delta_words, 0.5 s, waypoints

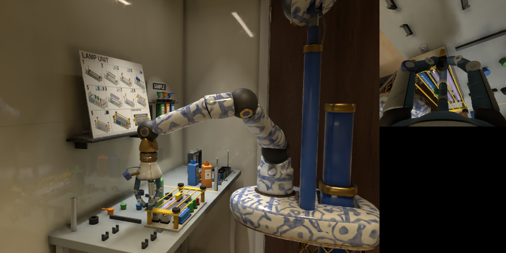R -138 351 1000, 1 100 0, -31 0 95, 20, tips 0 -18 146, 15 9 146, -15 10 146. Base. Camera 430, 0 8 100, 100 0 0

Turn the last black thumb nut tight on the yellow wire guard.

R down 2 cw 65 close 15t500513494i484489491m515488491 B500500500
